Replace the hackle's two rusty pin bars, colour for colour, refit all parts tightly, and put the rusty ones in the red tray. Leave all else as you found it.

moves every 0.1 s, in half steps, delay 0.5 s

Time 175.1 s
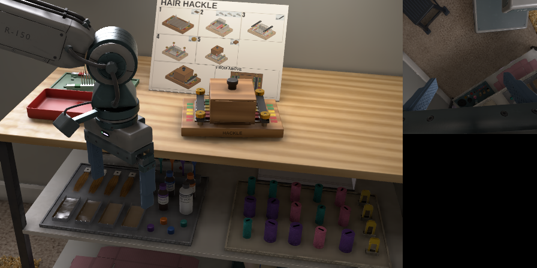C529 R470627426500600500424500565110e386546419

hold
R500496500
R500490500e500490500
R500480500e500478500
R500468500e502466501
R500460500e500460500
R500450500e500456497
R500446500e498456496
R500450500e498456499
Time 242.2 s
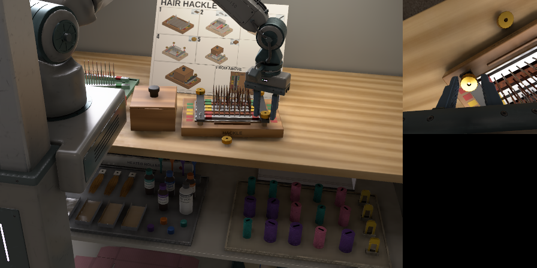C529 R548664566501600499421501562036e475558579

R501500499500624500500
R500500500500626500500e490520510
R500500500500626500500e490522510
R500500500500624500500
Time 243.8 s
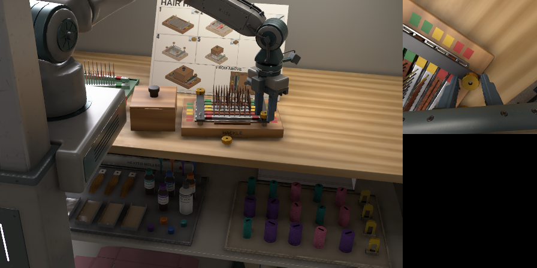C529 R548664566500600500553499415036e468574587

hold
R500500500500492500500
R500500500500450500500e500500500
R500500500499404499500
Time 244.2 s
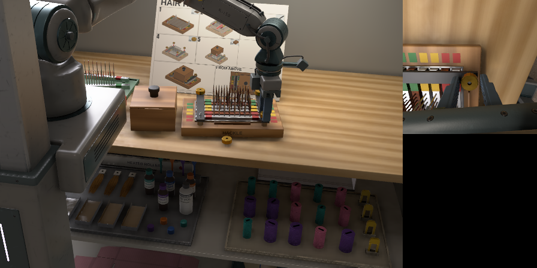C529 R548664567501600500511500401026e468575587

R500500500499380499500e501492499
R500500500500376500500
R500500500500376500500e504488496
R499500501500376500500
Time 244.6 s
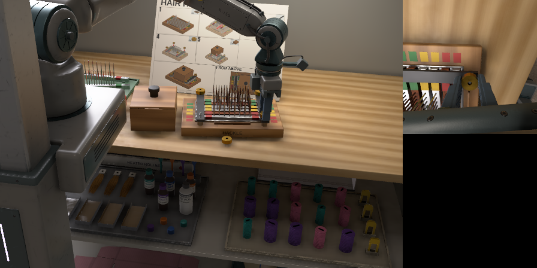C529 R548664566501600500525500403026e468575587

R499500501500376500500e504488496
R499500501500374500500
R499500501500374500500
R497500503500376500500e504478493
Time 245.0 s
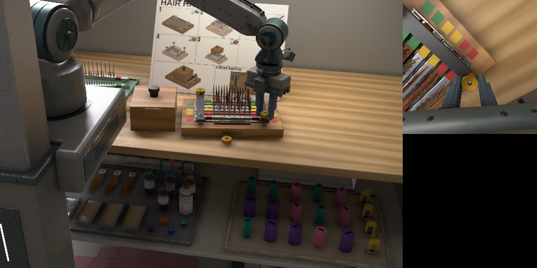C529 R549664566501600500590499457026e469572586

R496500502500376500500e503482494
R494500503500374500500
R494500503501374501500e510480490
R494500503500376503500
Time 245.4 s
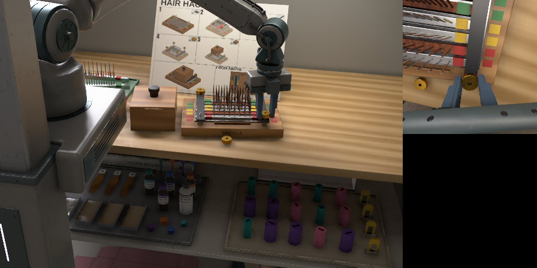C529 R549664566501600499590500544026e471568585

R494500500500376503500
R494500500500376503500e511476485
R494500500499376501500
R494500500499374501500e512476484
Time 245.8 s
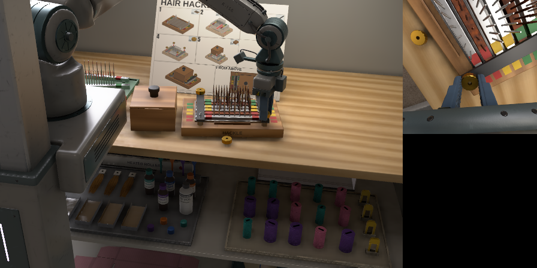C529 R549664566502600499532500595026e472565584

R496500499499374501500
R496500499500376500500e513474480
R496500499500376500500
R497500500500376500500e515476478
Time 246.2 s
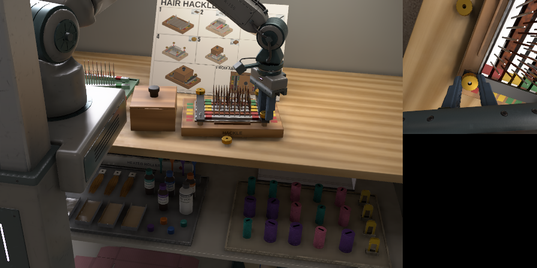C529 R549664566501600499437501577026e474559580

R497500500500376500500
R497500500500384500500
R500500500500424500500
R500500500
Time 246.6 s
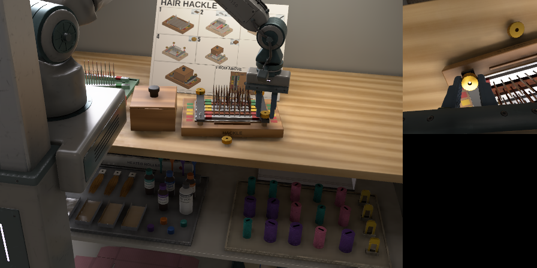C529 R549664567501600500400501498026e478554576

hold
hold
R500500500500500500510
hold
